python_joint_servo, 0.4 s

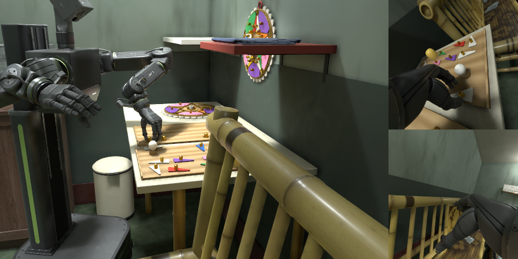R joints 114 125 -96 122 53 -38 61, 390 -577 258, 72 1 -69, 53 -65 54, 81, tips 13 -10 103, 18 89 104, 3 90 105, -11 90 102, -24 88 86. L joints 96 11 -108 119 47 -69 92, 396 -93 50, 0 0 -100, -87 50 0, 30, tips 13 -18 105, 20 -60 106, 5 -61 106, -8 -34 55, -18 -33 50. Torso joints 574. Base. Camera 694 -1237 437, -11 95 -29, 99 12 1
right.servo_j([1.998, 2.185, -1.673, 2.126, 0.921, -0.662, 1.057])
right.gripper.move(0.081)
right.move_thumb(0.013, -0.010, 0.103)
right.move_index(0.018, 0.089, 0.104)
right.move_middle(0.003, 0.090, 0.105)
right.move_ring(-0.011, 0.090, 0.102)
right.move_little(-0.024, 0.088, 0.086)
left.servo_j([1.672, 0.189, -1.886, 2.083, 0.828, -1.201, 1.605])
left.gripper.move(0.030)
left.move_thumb(0.013, -0.018, 0.105)
left.move_index(0.020, -0.060, 0.106)
left.move_middle(0.005, -0.061, 0.106)
left.move_ring(-0.008, -0.034, 0.055)
left.move_little(-0.018, -0.033, 0.050)
torso.move(0.574)
base.move(0.000, 0.000, 0.000)

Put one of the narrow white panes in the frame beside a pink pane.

left.servo_j([1.626, 0.189, -1.921, 2.068, 0.766, -1.189, 1.618])
left.gripper.move(0.012)
left.move_thumb(0.013, -0.025, 0.105)
left.move_index(0.020, -0.047, 0.106)
left.move_middle(0.005, -0.050, 0.106)
left.move_little(-0.017, -0.033, 0.050)
